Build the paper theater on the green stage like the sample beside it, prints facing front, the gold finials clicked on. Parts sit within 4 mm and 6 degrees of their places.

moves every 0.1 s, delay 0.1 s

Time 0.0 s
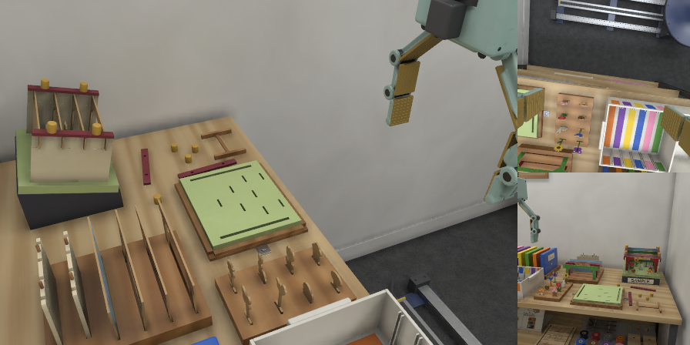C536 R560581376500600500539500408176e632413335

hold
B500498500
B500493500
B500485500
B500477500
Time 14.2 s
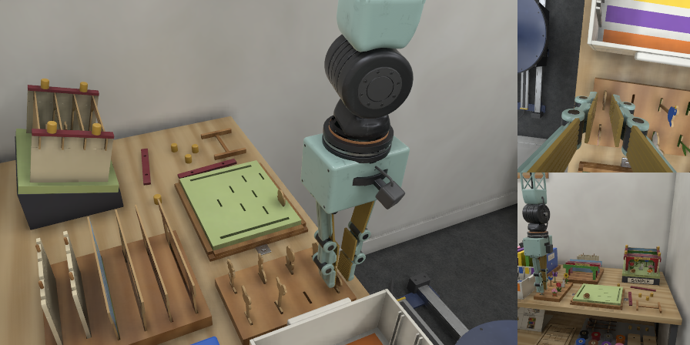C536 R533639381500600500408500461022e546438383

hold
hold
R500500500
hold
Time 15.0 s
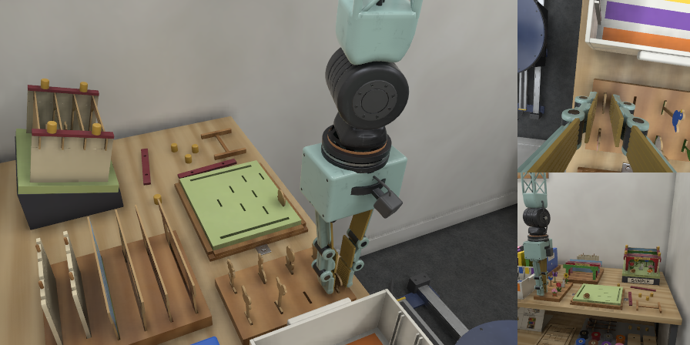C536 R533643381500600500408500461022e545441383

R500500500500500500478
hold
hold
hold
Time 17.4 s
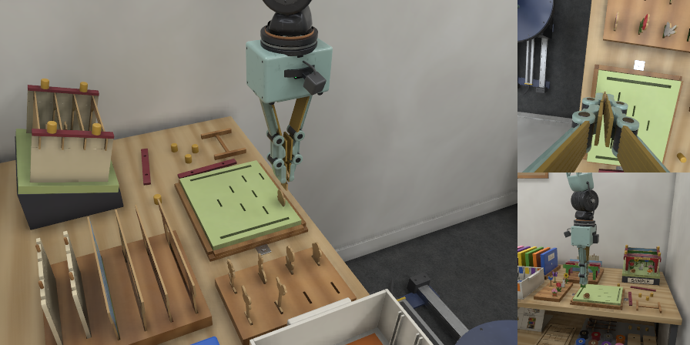C536 R512625432501600498408500461002e554430425

R483511544
R485515538
R489517528
R493517517
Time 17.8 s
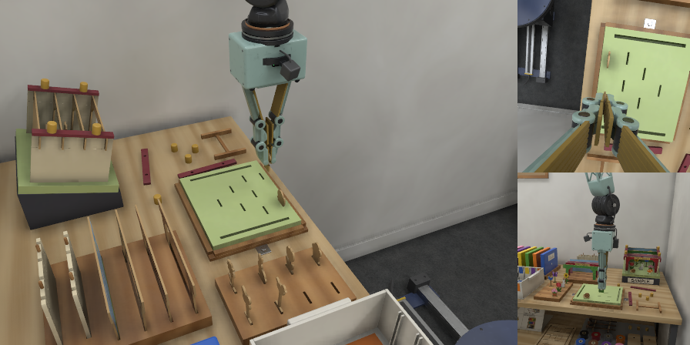C536 R505629451501600498408500461002e552438438

R496515508
R499512503
R500509500
hold
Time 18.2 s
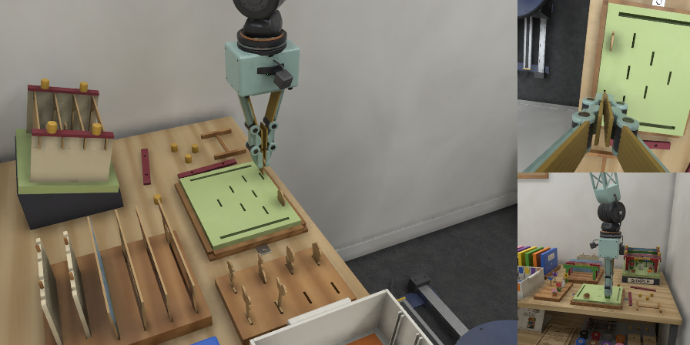C536 R503636456500600500408500461002e549443442

hold
hold
hold
R500501500
R500502501
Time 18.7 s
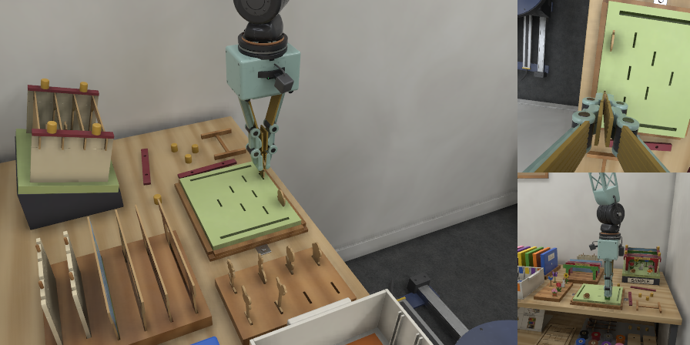C536 R503637456500600500408500461002e548444441

R500504501
R500505500
R500506499
R500506500
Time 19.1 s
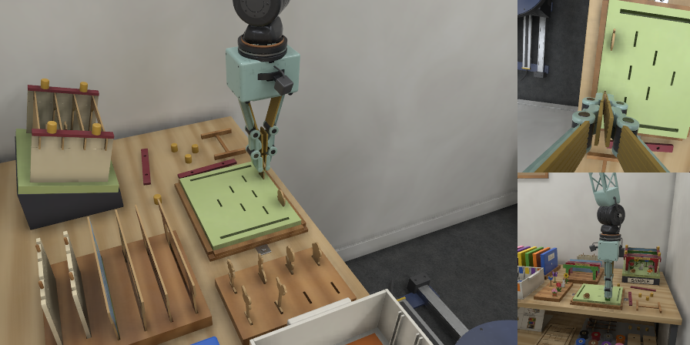C536 R503638456500600500408500461002e547445442

R500505500
R500504500500500500510
R500502500500499500509
R500501500
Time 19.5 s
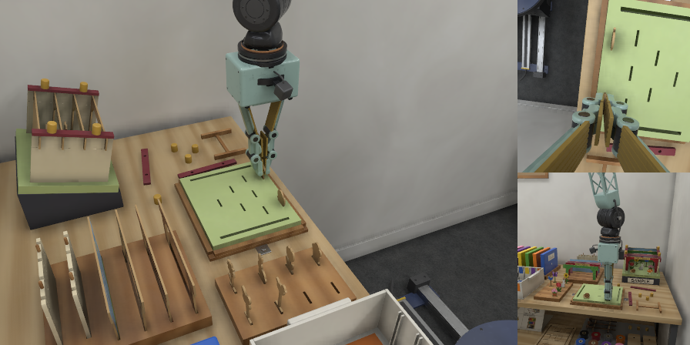C536 R503640456500600500408500461002e546447442

hold
hold
hold
hold
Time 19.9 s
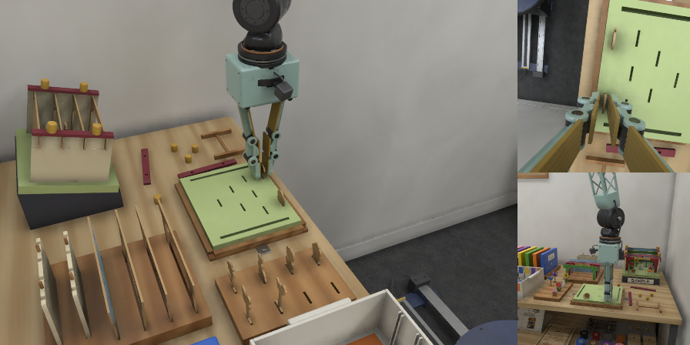C536 R503641456500600500408500460015e546447442

hold
hold
R500488500
R500476499
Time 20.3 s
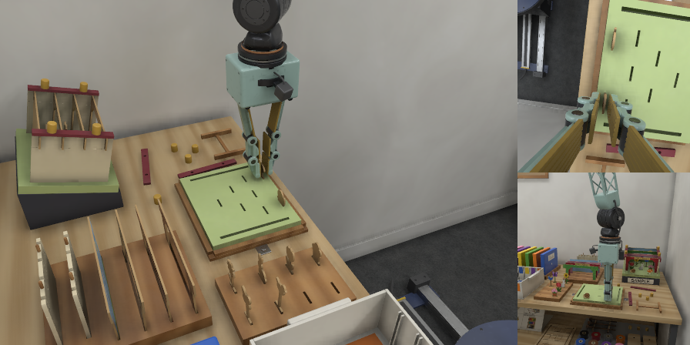C536 R503641456500600500408500460015e546447442

R502472496
R504476490500500500507
R509482477
R513486465
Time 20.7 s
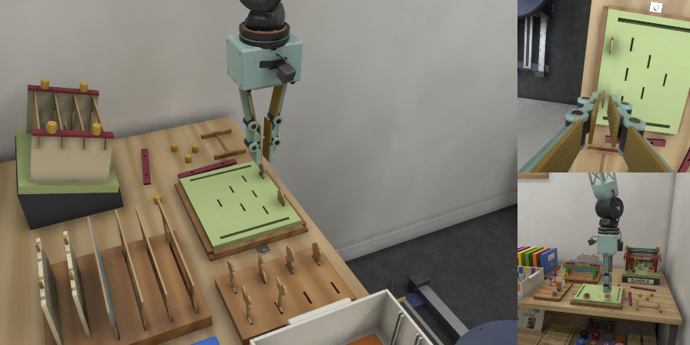C536 R503631455500600500408500460015e551438439

R516492455
R518495451
R519497450
R519499450
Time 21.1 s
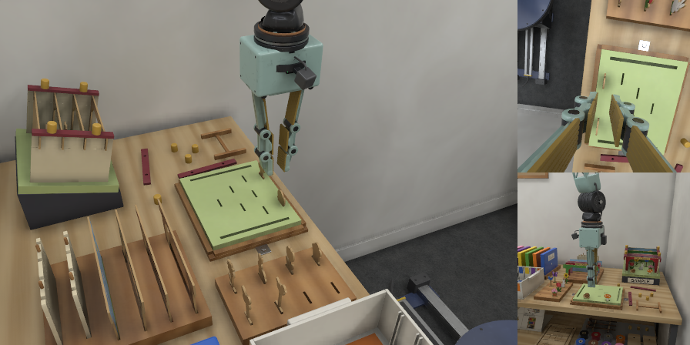C536 R511626436499600501408499461022e554431426

R519499450
R519500451
R519503451
R518505454
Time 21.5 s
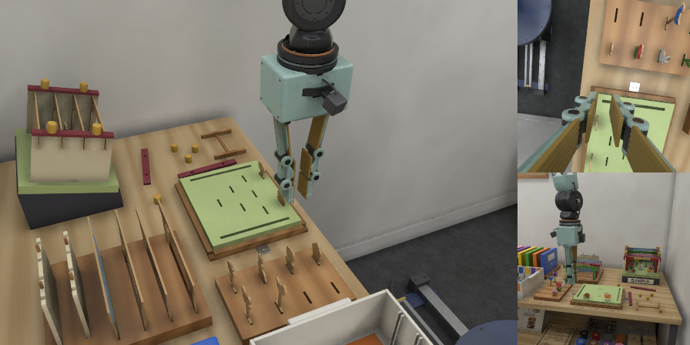C536 R519625414499600501408499461022e554428410

R514510462
R511515473
R506523486
R502528496
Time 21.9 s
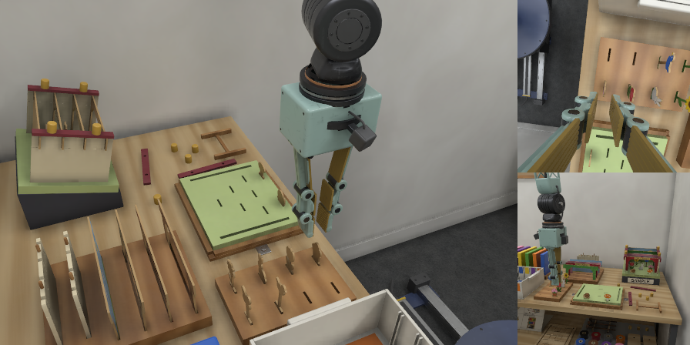C536 R526629397499600501408500460022e552429397

R499526500
R500519500
R501510500
hold
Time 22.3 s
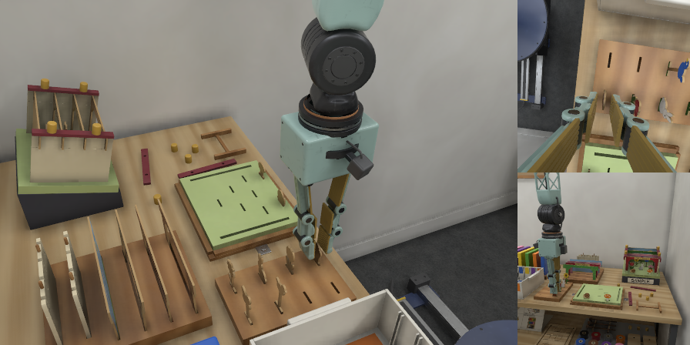C536 R526640396500600500408500460022e545439397

hold
hold
R499500500500501500478
R500500500
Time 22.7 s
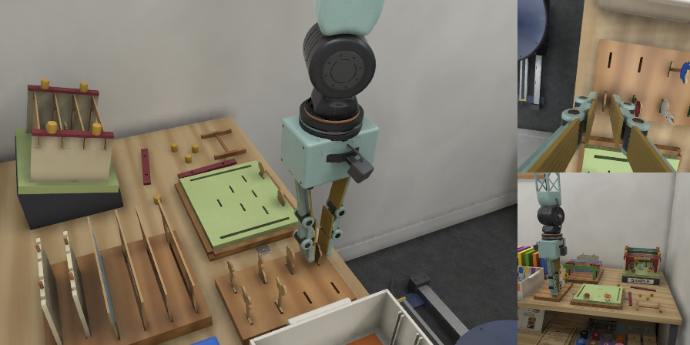C536 R526640396500600500408500460022e545439397

R500500500500500500500
hold
R500499500
R500493499
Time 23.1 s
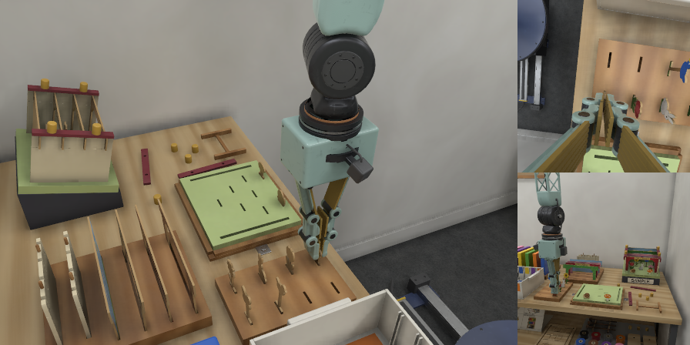C536 R526640396500600500408500461002e545439397

R500487500
R498481504
R494481510
R489483521
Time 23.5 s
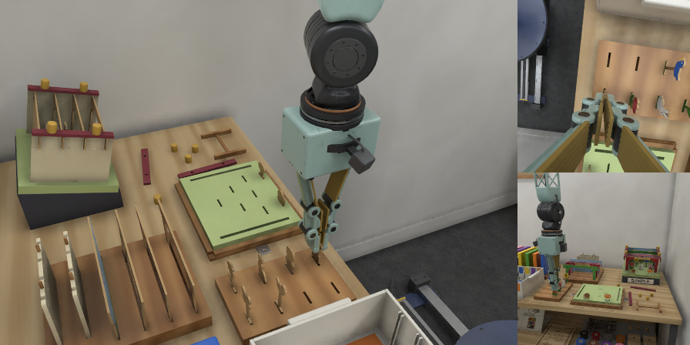C536 R526635397499600500408499461002e548435397

R483488531
R478492539
R475495543
R475497546
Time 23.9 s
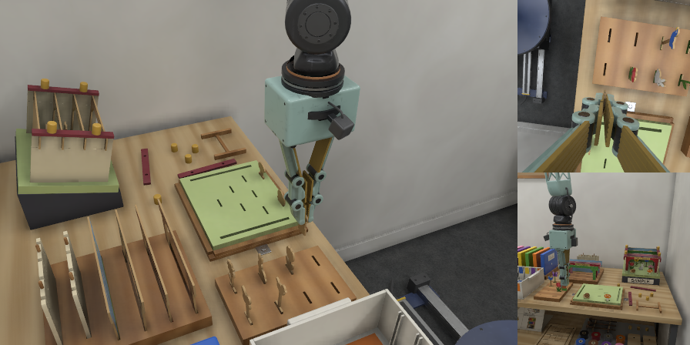C536 R519629409500600499408500461002e551431408

R475499546
R475499545
R475499545
R475500545
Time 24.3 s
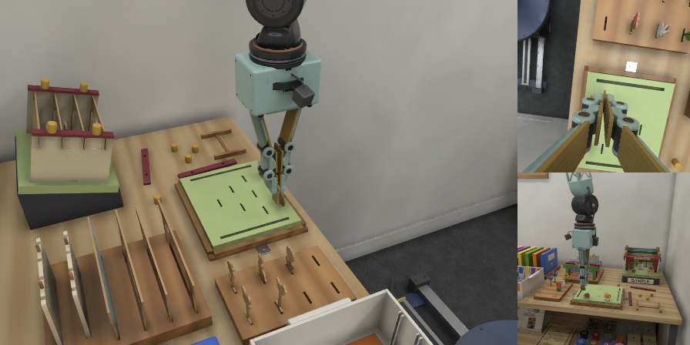C536 R507628429501600498408500461002e550434422

R476502544
R479506538
R483508531
R488509521
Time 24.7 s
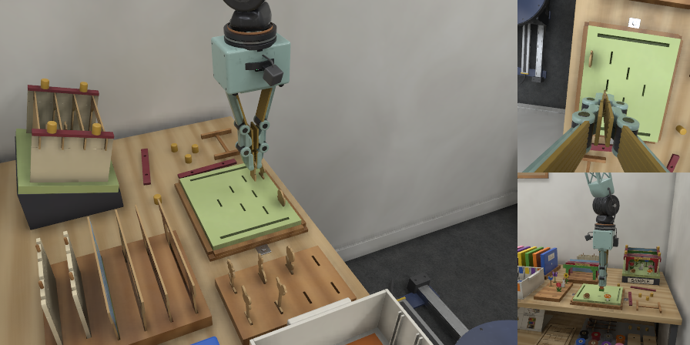C536 R497629447501600498408500461002e549440434

R493510513
R496510506
R499509502
hold
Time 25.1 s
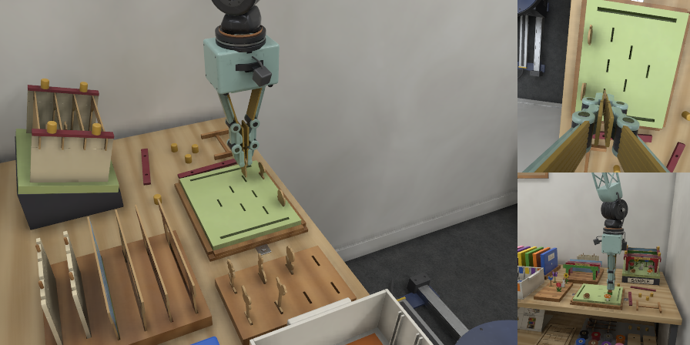C536 R493633454500600499408500461002e547445438

R500502499
hold
hold
hold
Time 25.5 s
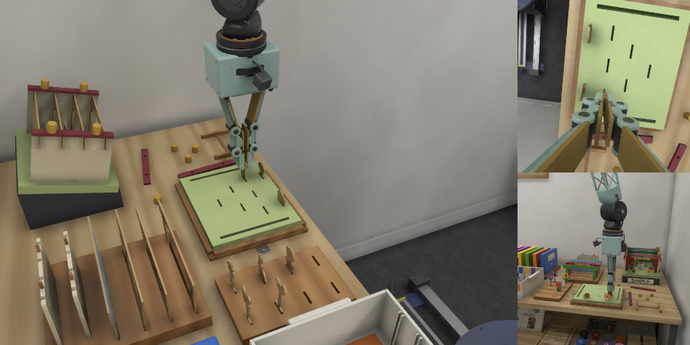C536 R493634454500600500408500461002e546445438

R501501500
R501503500
R500504500
R500505500
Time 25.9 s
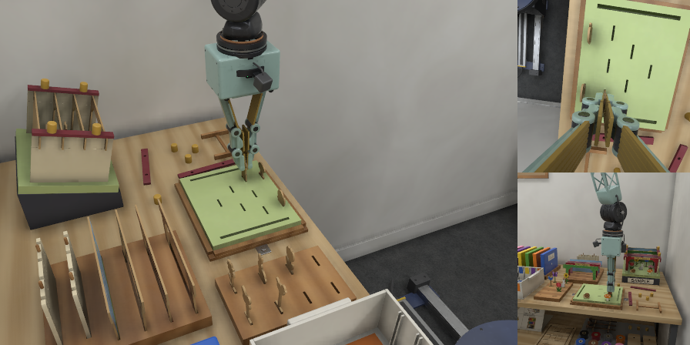C536 R494635454500600500408500461002e546446438

R500506500
R500506500
R500504500
R500503500500500500510
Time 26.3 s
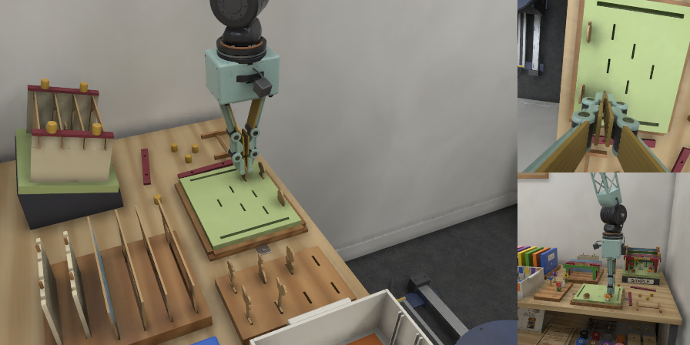C536 R494638454500600500408500461002e545448439

R500502500500500500509
hold
hold
hold
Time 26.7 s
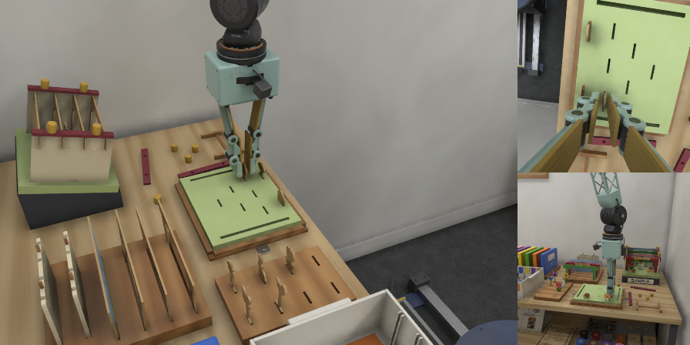C536 R493638454500600500408500461015e544448439

hold
hold
hold
hold
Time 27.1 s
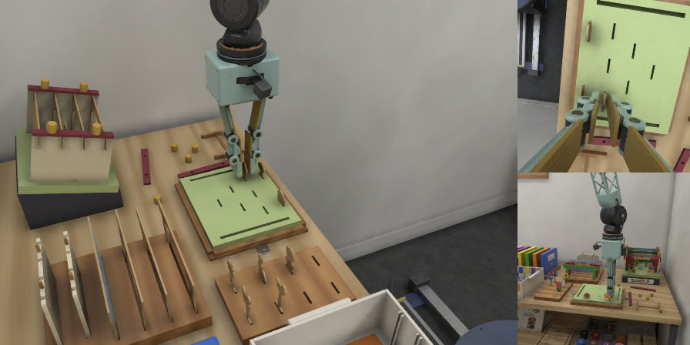C536 R493638454500600500408500461015e544448439

hold
hold
R500488500
R500476499
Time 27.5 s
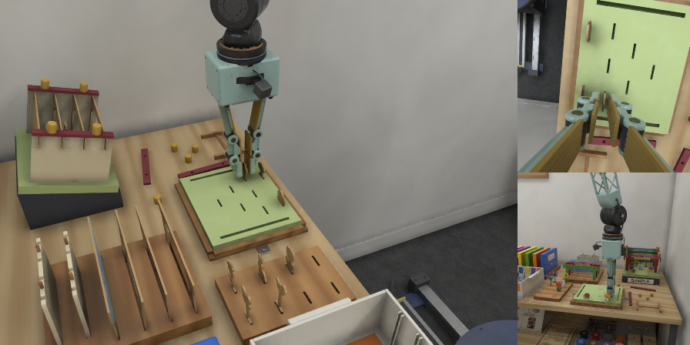C536 R494638454500600500408500461015e544448439

R501471495
R502476488500500500507
R503482473
R505486460500500499500
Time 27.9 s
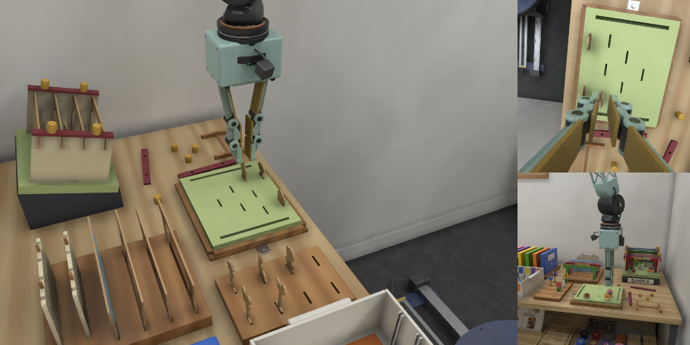C536 R494627450499600500408499461015e549440436

R505493450
R506496446
R507498445
R507498445
